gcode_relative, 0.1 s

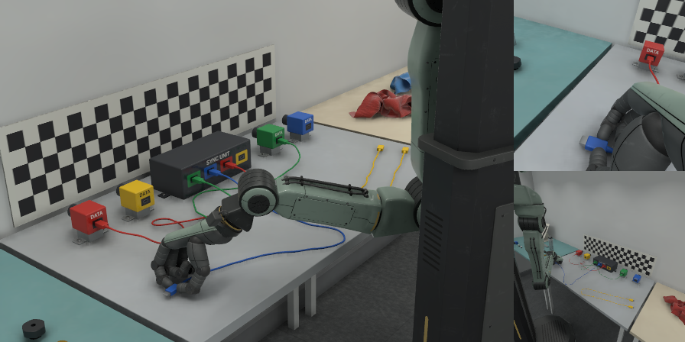R 237 452 -1, -20 37 -91, 89 47 0, 3, tips 23 39 127, 25 70 130, 8 53 86, -13 48 76. Base. Camera -908 787 744, 84 -38 -39, -43 -90 -3

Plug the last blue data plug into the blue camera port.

G91 G1 X8.4 Y-10.9 Z8.7 A-0.3 B-0.2 C-2.9 S0.0
M100 (thumb) -1.1 -3.9 2.3
M100 (index) -0.8 2.7 2.5
M100 (middle) 0.0 0.0 -1.5
M100 (ring) 0.0 0.0 -1.3
